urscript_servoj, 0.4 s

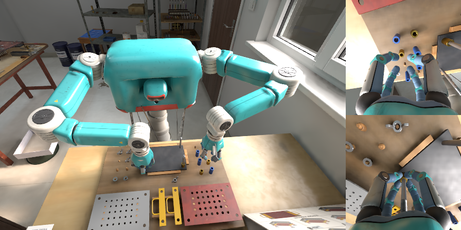R joints 78 33 -77 103 82 -87 -5, 396 -76 44, -4 -5 -100, 0 100 -5, 10, tips 0 -12 123, 12 0 122, 0 12 123, -12 0 123. L joints 83 61 -84 120 -93 76 16, 393 207 80, 0 0 -100, 50 -87 0, 28, tips 0 20 123, 21 0 123, 0 -21 123, -20 0 123. Torso joints 374. Base. Camera 767 -1 671, -73 10 -67, 12 99 1
servoj([1.3681, 0.5712, -1.3515, 1.7919, 1.4243, -1.5201, -0.0849]) # right
rq_move(234) # right
set_thumb([0.000, -0.012, 0.123]) # right
set_index([0.012, 0.000, 0.122]) # right
set_middle([0.000, 0.012, 0.123]) # right
set_ring([-0.012, 0.000, 0.123]) # right
servoj([1.4446, 1.0623, -1.4664, 2.0910, -1.6182, 1.3238, 0.2792]) # left
rq_move(199) # left
set_thumb([0.000, 0.020, 0.123]) # left
set_index([0.021, 0.000, 0.123]) # left
set_middle([0.000, -0.021, 0.123]) # left
set_ring([-0.020, 0.000, 0.123]) # left
set_torso([0.374])
set_base([0.000, 0.000, 0.0000])

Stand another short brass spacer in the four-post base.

servoj([1.3633, 0.5680, -1.3556, 1.7853, 1.4189, -1.5162, -0.0886]) # right
rq_move(255) # right
set_thumb([0.000, -0.001, 0.117]) # right
set_index([-0.003, 0.000, 0.114]) # right
set_middle([0.000, -0.003, 0.114]) # right
set_ring([0.003, 0.000, 0.114]) # right
servoj([1.4208, 1.0664, -1.4782, 2.0867, -1.6440, 1.3090, 0.2704]) # left
rq_move(198) # left
set_thumb([0.000, 0.021, 0.123]) # left
set_index([0.022, 0.000, 0.123]) # left
set_ring([-0.021, 0.000, 0.123]) # left
set_torso([0.377])
set_base([0.000, 0.000, 0.0004])
